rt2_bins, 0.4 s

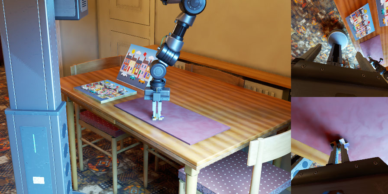R 63 -482 807, 0 0 -100, -5 -100 0, 10. L 316 27 1257, 0 0 -100, 0 -100 0, 110. Base. Camera -1392 -494 1420, 94 4 -34, 5 -100 1

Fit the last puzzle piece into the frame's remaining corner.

0 134 143 149 128 128 134 255 128 128 128 128 128 128 0 128 128 128
